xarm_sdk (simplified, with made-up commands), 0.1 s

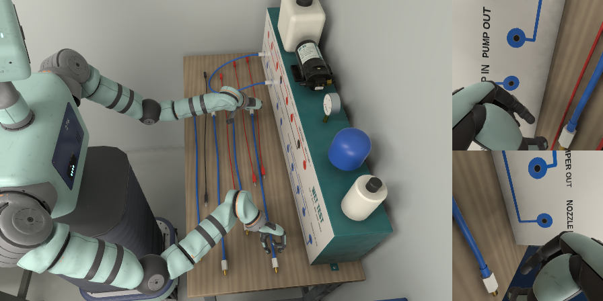R 612 -214 68, 3 -57 -82, 100 -2 5, 11, tips 13 22 104, 13 56 105, 5 36 62. L 628 367 68, 8 57 -82, -100 6 -5, 11, tips 13 -22 104, 13 -56 105, 5 -36 63. Base. Camera 440 -487 1011, 5 57 -82, 100 -9 0
right.set_servo_cartesian([612.0, -214.2, 67.8, 176.5, 34.8, 86.7])
right.set_gripper_position(119)
right.move_thumb(12.8, 22.4, 104.1)
right.move_index(13.2, 56.2, 105.1)
right.move_middle(5.2, 36.5, 62.4)
left.set_servo_cartesian([628.4, 366.8, 67.8, -176.4, 35.0, -91.6])
left.set_gripper_position(119)
left.move_thumb(12.8, -22.3, 103.9)
left.move_index(13.2, -55.9, 105.1)
left.move_middle(5.4, -36.5, 62.5)
base.move(0.0, 0.0, 0.0)

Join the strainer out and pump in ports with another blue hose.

right.set_servo_cartesian([612.0, -213.9, 66.2, 176.5, 34.9, 86.8])
right.set_gripper_position(122)
right.move_thumb(12.9, 22.2, 104.1)
right.move_index(13.1, 56.3, 105.1)
right.move_middle(5.3, 36.5, 63.0)
left.set_servo_cartesian([627.2, 366.2, 66.1, -176.5, 35.1, -91.8])
left.set_gripper_position(107)
left.move_thumb(12.8, -23.3, 103.9)
left.move_index(13.2, -53.9, 105.1)
left.move_middle(5.4, -37.2, 62.5)
base.move(0.0, 0.1, 0.0)
